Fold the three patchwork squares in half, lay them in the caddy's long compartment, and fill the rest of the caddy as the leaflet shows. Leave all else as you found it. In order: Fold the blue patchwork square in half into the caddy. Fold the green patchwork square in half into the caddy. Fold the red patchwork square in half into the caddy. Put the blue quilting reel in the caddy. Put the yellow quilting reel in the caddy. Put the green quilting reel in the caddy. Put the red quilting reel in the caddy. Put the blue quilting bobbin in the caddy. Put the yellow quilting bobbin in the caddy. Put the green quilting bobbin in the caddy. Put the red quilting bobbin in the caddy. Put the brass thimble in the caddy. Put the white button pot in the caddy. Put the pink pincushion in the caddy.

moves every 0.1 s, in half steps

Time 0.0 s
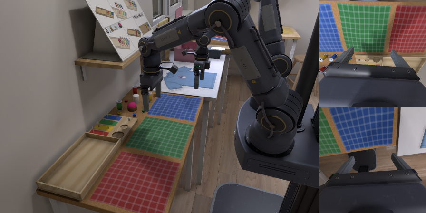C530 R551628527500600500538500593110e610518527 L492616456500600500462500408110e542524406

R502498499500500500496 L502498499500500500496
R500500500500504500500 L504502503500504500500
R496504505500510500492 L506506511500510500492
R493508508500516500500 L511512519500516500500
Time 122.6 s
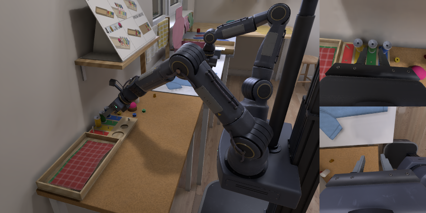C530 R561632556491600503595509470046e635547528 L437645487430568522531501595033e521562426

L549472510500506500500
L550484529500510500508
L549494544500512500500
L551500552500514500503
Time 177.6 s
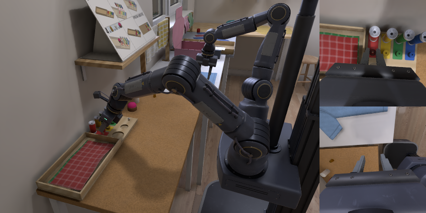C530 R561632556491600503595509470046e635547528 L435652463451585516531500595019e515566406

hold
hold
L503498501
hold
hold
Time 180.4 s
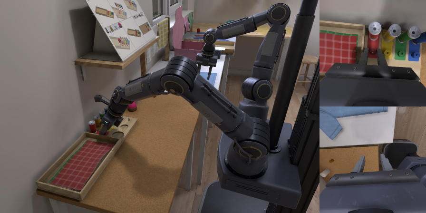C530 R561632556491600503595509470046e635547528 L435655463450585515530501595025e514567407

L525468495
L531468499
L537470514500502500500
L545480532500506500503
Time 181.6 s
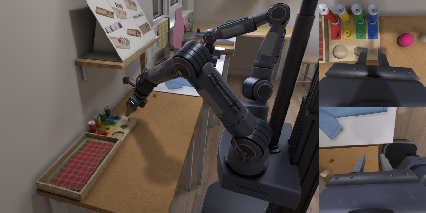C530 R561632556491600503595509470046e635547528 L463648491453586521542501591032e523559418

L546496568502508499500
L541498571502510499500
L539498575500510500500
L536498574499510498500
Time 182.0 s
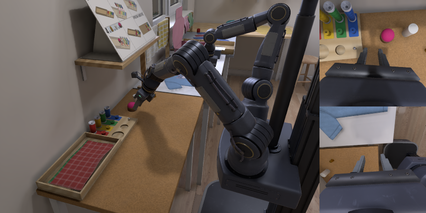C530 R561632556491600503595509470046e635547528 L471648506455586524547500588032e523561426

L539498575499512498500
L537498576500512500500
L536498574500510500500
L537498576502510499500
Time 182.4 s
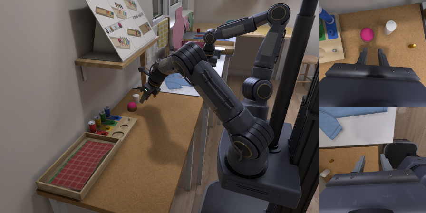C530 R561632556491600503595509470046e635547528 L479648522458587527554500584032e524564436

L537498571502512499500
L538498573500512500500
L538498573500510500500
L537498576500510500500
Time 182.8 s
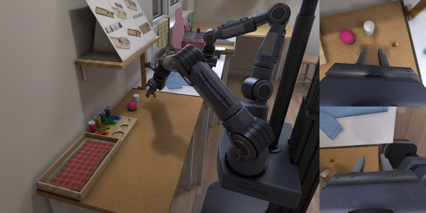C530 R561632556491600503595509470046e635547528 L486648538460587530560500580032e525569446

L535498572500510500500
L534500566500508500500
L530500554
L525502546
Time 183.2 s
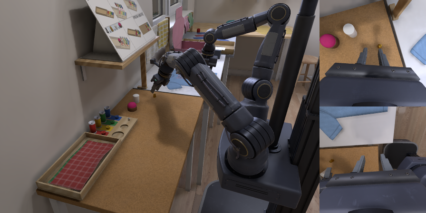C530 R561632556491600503595509470046e635547528 L493648551462587531564500577032e528576457

L520502537503502501500
L515502528
L508498514
L504498503500500500500
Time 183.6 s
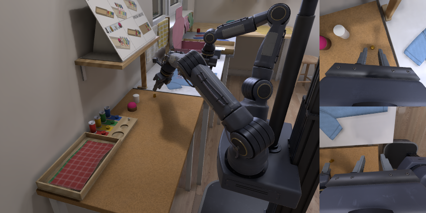C530 R561632556491600503595509470046e635547528 L495648556462587532565500576032e530579462

L501498497
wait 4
L500498496
hold
hold
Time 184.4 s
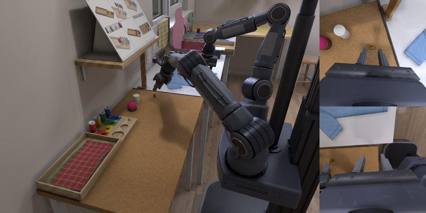C530 R561632556491600503595509470046e635547528 L495649556462587532565500576032e530579462

hold
L495510503
L490524508
L487534509
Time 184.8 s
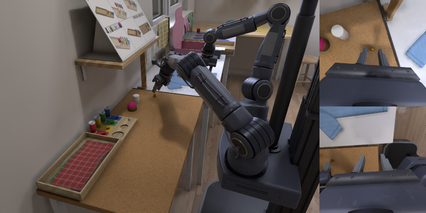C530 R561632556491600503595509470046e635547528 L493652557462587532565500576032e529581463

L487534509
L489532508
L490528508
L494518506
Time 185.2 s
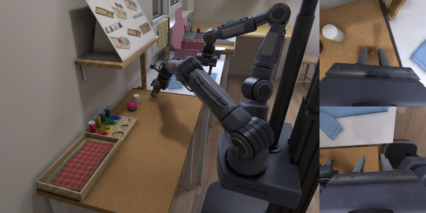C530 R561632556491600503595509470046e635547528 L491658559462587532565500576032e529586466

hold
hold
hold
L501498497500500500497
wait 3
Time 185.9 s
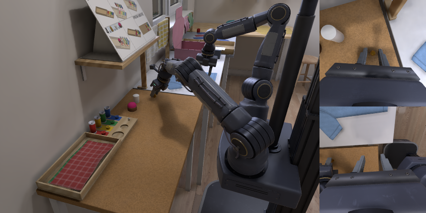C530 R561632556491600503595509470046e635547528 L491659560462587532565500576032e528587466

hold
L502498499500500500497
hold
L501498497500500500497
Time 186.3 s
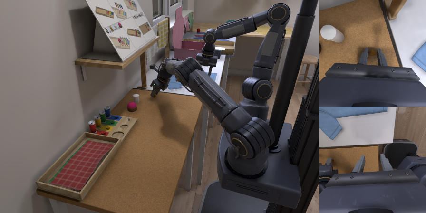C530 R561632556491600503595509470046e635547528 L491659560462587532565500576026e529587467

L501496497
L501496497500500500497
hold
L501498497501500502497
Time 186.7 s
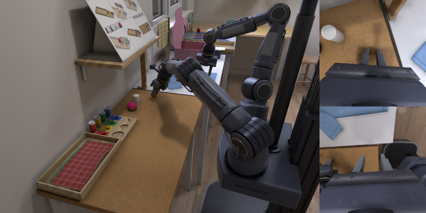C530 R561632556491600503595509470046e635547528 L491659560462587532565500576020e529587467

hold
L501498497500500500497
hold
hold
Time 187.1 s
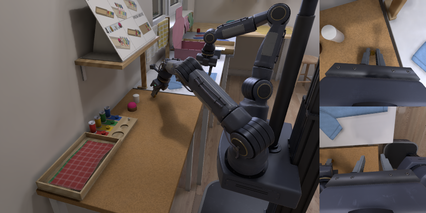C530 R561632556491600503595509470046e635547528 L491659559462587532565500576017e529587467

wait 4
L502488495
L501476493
L500462488
L498458483
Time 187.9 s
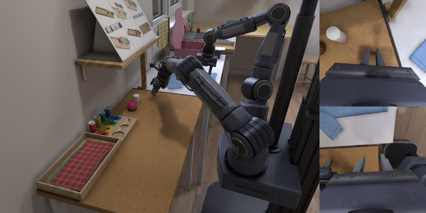C530 R561632556491600503595509470046e635547528 L491655558462587532565500576017e529585465

L492462468500498500500
L484470454500494500500
L477484442500490500500
L475492434500490500500
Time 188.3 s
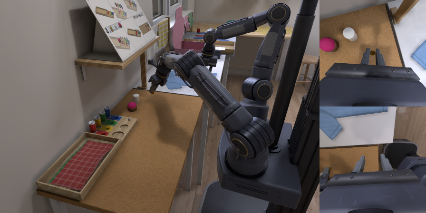C530 R561632556491600503595509470046e635547528 L488649550461587531562500579017e527578458

L474498432500490500500
L474498432500490500500
L474498432500488500500
L473496430500488500500
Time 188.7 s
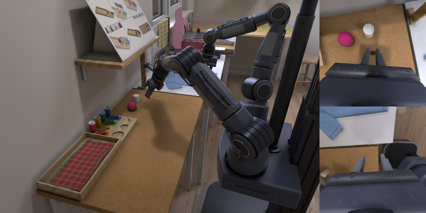C530 R561632556491600503595509470046e635547528 L482649537458587528556500583017e525571449

L473498430500490500500
L473498430500490500500
L474498432500490500500
L474498432500490500500e489484456
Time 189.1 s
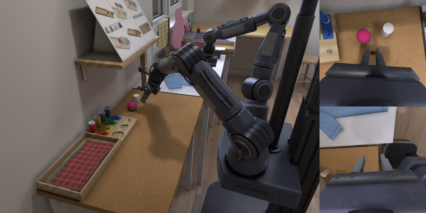C530 R561632556491600503595509470046e635547528 L477649523456586525549500587017e524566440

L473498430500488500500
L473498435500488500500
L469498435499488498500
L467500436499488498500
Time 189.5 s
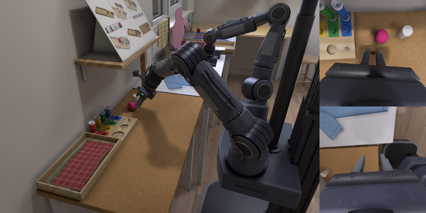C530 R561632556491600503595509470046e635547528 L471649509455587521542500591017e523563431

L464500435500486500500
L464500438500486500500
L468500445500488500500
L471502452500490500500
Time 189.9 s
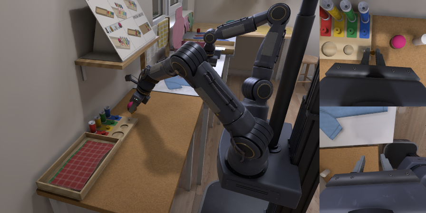C530 R561632556491600503595509470046e635547528 L463649497453587517533500594017e522561425

L480504463
L485506472
L493502483
hold
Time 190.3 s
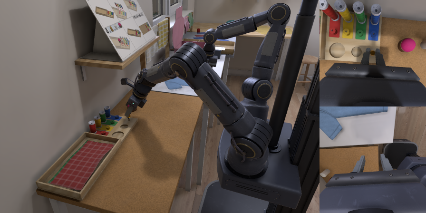C530 R561632556491600503595509470046e635547528 L460650491453587516531500595017e521561422

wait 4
L502500499
hold
hold
L502498499
hold
hold
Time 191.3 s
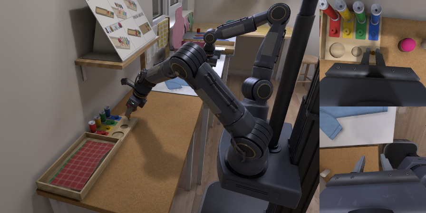C530 R561632556491600503595509470046e635547528 L460650491453587516531500595017e521561422

L499502498
L499506498498498501500
L499508498
L502508499
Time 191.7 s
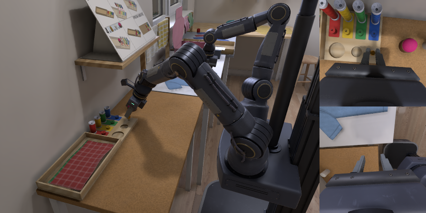C530 R561632556491600503595509470046e635547528 L460652491452587514530501595017e521562423

L502508499
L502508499
L502508499
L501508497
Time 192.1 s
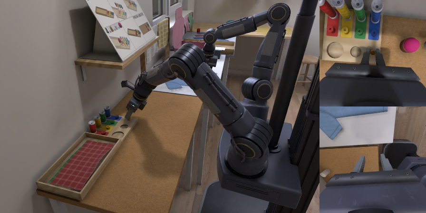C530 R561632556491600503595509470046e635547528 L460654491453587514530501595017e521562424

L501508497
L501506497
hold
L502500499
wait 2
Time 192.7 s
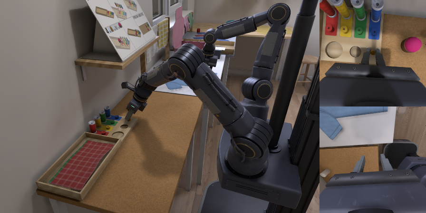C530 R561632556491600503595509470046e635547528 L460655491452587514530501595017e520563424

L502498499500500500512
hold
hold
hold
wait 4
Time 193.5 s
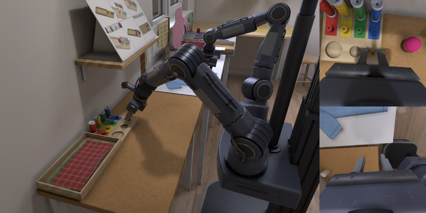C530 R561632556491600503595509470046e635547528 L460655491452587514530501595029e520563424

L507488496
L513476495
L520464496
L523462501501502502506
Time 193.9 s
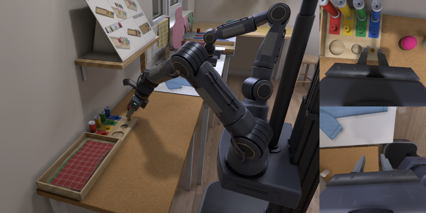C530 R561632556491600503595509470046e635547528 L463650491452587514530501595029e522560423

L524468519501506502500
L521480539502510504513
L517490557502514504500
L515494565502516504518
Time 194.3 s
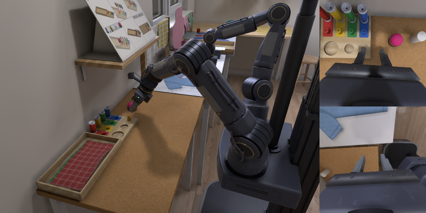C530 R561632556491600503595509470046e635547528 L467646500452585519538501593047e524559424

L514498567502516504500
L515498569505516504507
L517498568505516504500
L514498567503514505500
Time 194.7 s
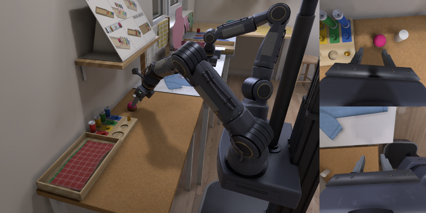C530 R561632556491600503595509470046e635547528 L469646514452584526548500588054e523563431

L514498567503514505500
L514498567503516505500
L511498567504512503500
L506500565503508501500
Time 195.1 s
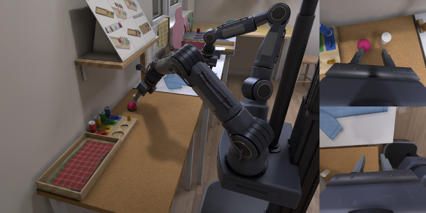C530 R561632556491600503595509470046e635547528 L472646528453582532556500583054e522567440

L501502561
L498502556
L497500545
L498500533
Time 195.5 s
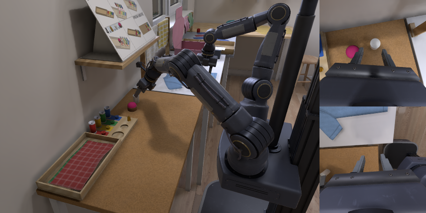C530 R561632556491600503595509470046e635547528 L471647540453582533557500583054e522574448

L501498518
L499498503
hold
hold
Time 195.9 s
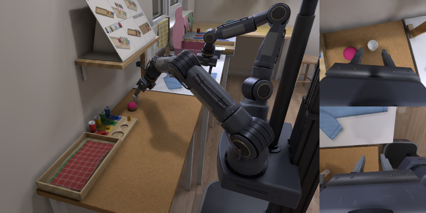C530 R561632556491600503595509470046e635547528 L471647541453582533557500582054e522575450

hold
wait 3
L494512501
L485526506
L481534511498500501500
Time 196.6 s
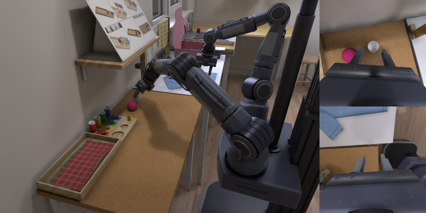C530 R561632556491600503595509470046e635547528 L469650542453582533557500582054e521578452

L482534512
L483532511
L483530507
L489518504
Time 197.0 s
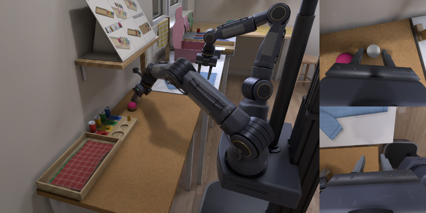C530 R561632556491600503595509470046e635547528 L466657544453582532557500582054e519584456

hold
L502498499
hold
L501498497500500500497
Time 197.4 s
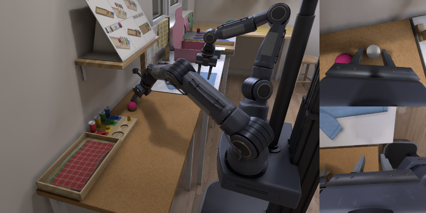C530 R561632556491600503595509470046e635547528 L465658545453582532557500582054e519585456

hold
hold
L502498499501500502497
hold
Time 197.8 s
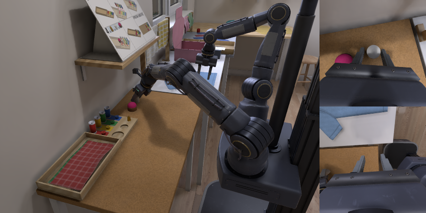C530 R561632556491600503595509470046e635547528 L465658545452582532557501582049e519585456

L501498497500500500497
L501498497
L501498497500500500497
hold
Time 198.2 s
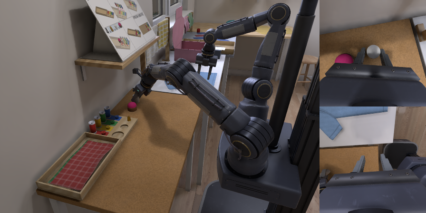C530 R561632556491600503595509470046e635547528 L465658545452582532557501582043e519585456

L501498497500500500497
hold
L501498497500500500497
hold
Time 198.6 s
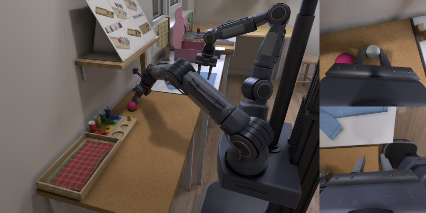C530 R561632556491600503595509470046e635547528 L465658545452582532557501582037e519585456

L502498499500500500497
hold
L502498499502500499497
hold
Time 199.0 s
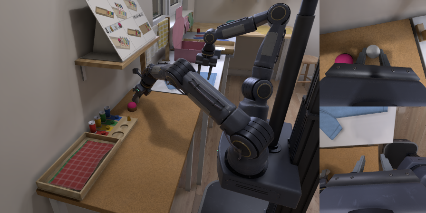C530 R561632556491600503595509470046e635547528 L465658545453582532557500582035e519585456

hold
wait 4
L506490494
L514482492
L519472489
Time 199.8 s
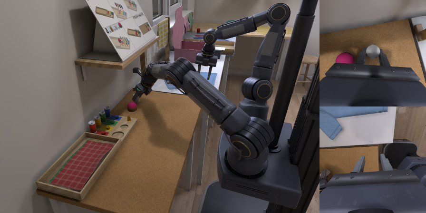C530 R561632556491600503595509470046e635547528 L466656544453582532557500582035e520583455

L526468488
L529464482
L529466475
L524472460500496500500
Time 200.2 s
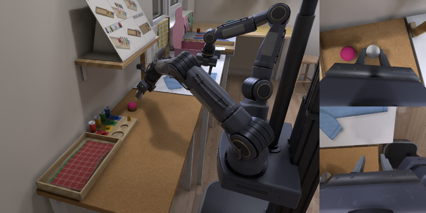C530 R561632556491600503595509470046e635547528 L472650541453582532557500582035e522576451

L520478448500492500500
L515486439500490500500
L512490434500490500500
L508492432500492500500
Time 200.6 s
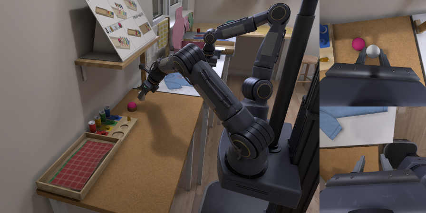C530 R561632556491600503595509470046e635547528 L475647529451582530551500586035e525567443

L505492434500492500500
L499494432498490501500
L494496435500490500500
L485496435500492500500
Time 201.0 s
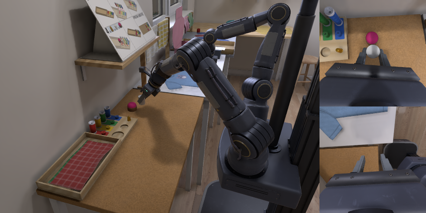C530 R561632556491600503595509470046e635547528 L475646516448581526546500589035e528561435

L478496435499492498500
L475496438499492498500
L475498438500490500500
L476498436500490500500
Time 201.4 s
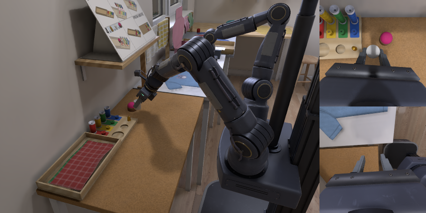C530 R561632556491600503595509470046e635547528 L470645504448582523540500591035e528558428

L475496434500490500500
L474498439500492500500
L472500440498492501500
L470498441498494501500
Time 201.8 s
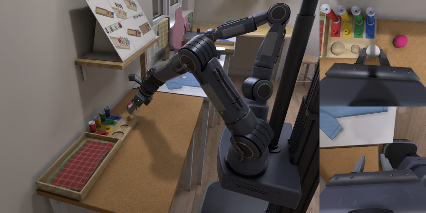C530 R561632556491600503595509470046e635547528 L464645491446582519534500594035e528556421

L469500444500494500500
L468500445
L471504452500496500500
L481514465
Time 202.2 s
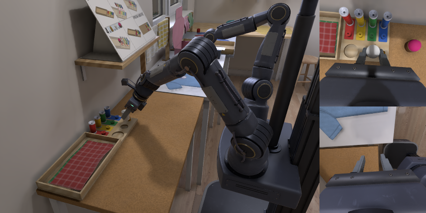C530 R561632556491600503595509470046e635547528 L458646480445582518531500595035e527555415

L489524481
L498528492
L501524497
hold
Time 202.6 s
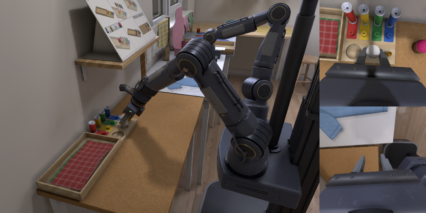C530 R561632556491600503595509470046e635547528 L456651477445582517531501595035e525557416

hold
L502498499
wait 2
L500500500
L498502501502498499500
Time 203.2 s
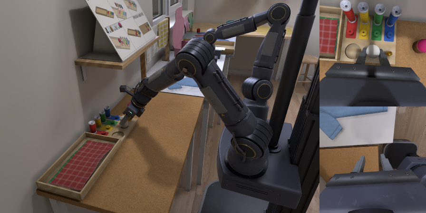C530 R561632556491600503595509470046e635547528 L456652477445582517531501595035e525557416

L498504501
L499506498
L501506497
L502506499
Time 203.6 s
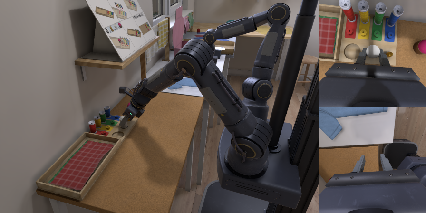C530 R561632556491600503595509470046e635547528 L456653478446582517530500595035e525558417

L502504499
L502506499
L502506499
L502506499
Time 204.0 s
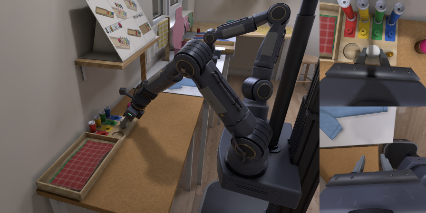C530 R561632556491600503595509470046e635547528 L456655478446582517530500595035e524558418

L502504499
L502504499
hold
L501500497
